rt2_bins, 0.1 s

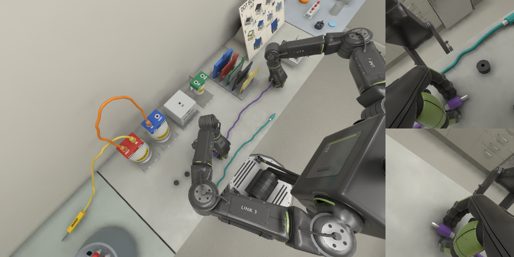R 400 -391 816, 11 -10 -99, -99 -2 -11, 27, tips 15 25 124, 24 68 125, 6 67 124, -10 40 66, -22 39 59. L 396 151 816, 6 9 -99, 100 2 6, 26, tips 15 -26 124, 24 -67 126, 6 -66 125, -10 -40 66, -21 -39 59. Base. Camera 356 352 1670, 24 -25 -94, -76 -65 -2

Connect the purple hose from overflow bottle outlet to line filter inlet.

0 128 128 128 128 128 128 183 128 128 128 128 128 128 128 128 128 128 128 128 128 128 128 128 128 128 128 128 128 184 128 128 128 128 128 128 128 128 128 128 128 128 128 128 128 128 128 128
